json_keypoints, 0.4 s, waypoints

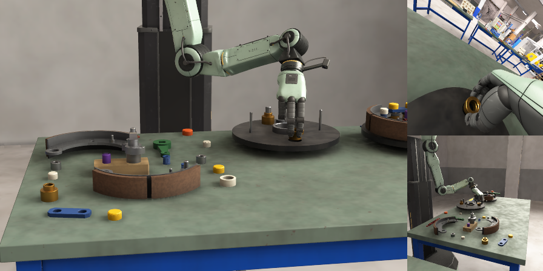R 376 383 894, 0 0 -100, 99 -15 0, 39, tips 20 26 149, 31 85 150, 8 85 150, -14 52 68. Base. Camera 2167 188 1349, -97 -4 -26, -4 100 0
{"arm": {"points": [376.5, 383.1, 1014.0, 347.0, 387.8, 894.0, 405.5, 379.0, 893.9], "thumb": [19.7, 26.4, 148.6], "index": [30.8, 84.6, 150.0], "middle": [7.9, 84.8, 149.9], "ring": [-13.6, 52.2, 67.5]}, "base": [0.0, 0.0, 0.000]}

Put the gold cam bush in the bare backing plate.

{"arm": {"points": [376.2, 382.9, 1007.0, 354.0, 386.7, 887.0, 398.2, 380.1, 887.0], "thumb": [21.5, 46.9, 143.9], "index": [29.2, 73.1, 147.2], "middle": [7.8, 74.4, 146.8], "ring": [-13.6, 52.3, 67.5]}, "base": [-0.1, 0.0, 0.000]}
